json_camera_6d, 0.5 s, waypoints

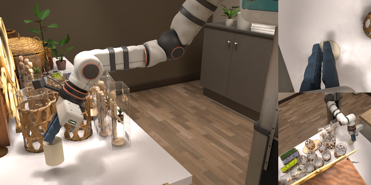R -238 113 717, -52 85 12, -36 -34 87, 7. Camera 1290, -1 -93 -37
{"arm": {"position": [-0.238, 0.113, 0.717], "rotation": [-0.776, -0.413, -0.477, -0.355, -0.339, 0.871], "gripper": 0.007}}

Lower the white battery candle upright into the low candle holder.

{"arm": {"position": [-0.236, -0.069, 0.761], "rotation": [-0.824, -0.536, -0.185, 0.030, -0.367, 0.930], "gripper": 0.000}}
